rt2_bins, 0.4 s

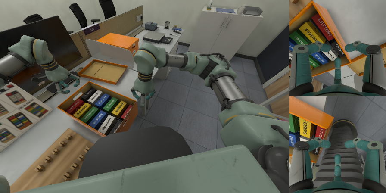R 395 -51 204, -9 10 -99, -67 -74 -1, 40, tips 0 -28 133, 24 14 132, -24 14 132. L 561 354 200, 0 0 -100, 59 81 0, 40, tips 0 28 132, 24 -13 132, -24 -14 133. Base. Head -10 52. Camera 101 -12 627, 60 -11 -79, -17 -98 0

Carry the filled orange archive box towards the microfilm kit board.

0 104 169 132 116 119 139 182 128 128 128 128 128 128 128 128 128 128 128 127 128 128 128 184 128 128 128 128 128 128 128 128 128 128 128 128 128 128
